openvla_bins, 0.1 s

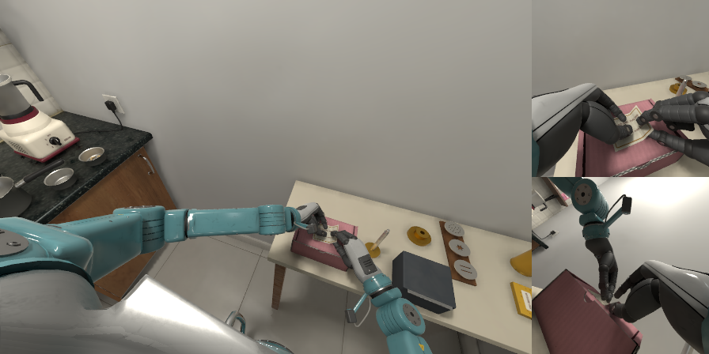R 200 179 611, -26 -16 95, -19 -96 -21, 5, tips 14 32 123, 16 59 125, 7 45 65. L 177 159 642, 61 68 41, -33 69 -64, 2, tips 17 -33 124, 16 -58 124, 6 -43 74. Base. Camera 1469, 0 -69 -73

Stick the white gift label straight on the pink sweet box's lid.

128 128 128 128 128 128 36 128 127 128 128 128 128 128 128 128 128 128 128 128 128 128 34 128 128 128 128 128 128 128 128 128 128 128 128
